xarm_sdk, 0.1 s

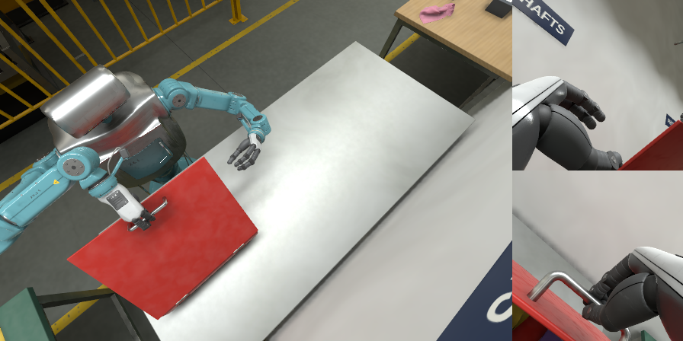R 494 -57 373, 16 0 -99, 99 2 16, 0, tips 15 40 124, 21 53 126, 4 52 124. L 494 243 323, 12 -99 -3, -76 -8 -65, 44, tips 15 -17 124, 22 -76 125, 4 -76 125. Base. Camera 812 112 1039, -32 21 -92, 63 77 -4
right.set_servo_cartesian([493.6, -57.0, 372.8, 170.9, 0.1, 91.3])
right.set_gripper_position(0)
right.move_thumb(15.2, 39.9, 123.8)
right.move_index(21.2, 52.8, 126.2)
right.move_middle(3.7, 51.6, 124.2)
left.set_servo_cartesian([494.4, 243.2, 323.4, -92.3, -49.6, -171.1])
left.set_gripper_position(390)
left.move_thumb(15.1, -17.2, 124.5)
left.move_index(21.6, -76.0, 125.4)
left.move_middle(3.9, -76.5, 124.9)
base.move(0.0, 0.0, 0.0)

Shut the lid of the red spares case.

right.set_servo_cartesian([493.0, -56.9, 374.9, 170.9, 0.2, 91.5])
right.move_thumb(16.6, 63.8, 112.9)
right.move_index(19.2, 32.3, 116.9)
right.move_middle(4.2, 46.4, 121.3)
left.set_servo_cartesian([490.3, 264.8, 332.4, -92.3, -49.6, -171.3])
left.set_gripper_position(395)
left.move_thumb(15.3, -17.3, 124.5)
left.move_index(21.6, -76.1, 125.4)
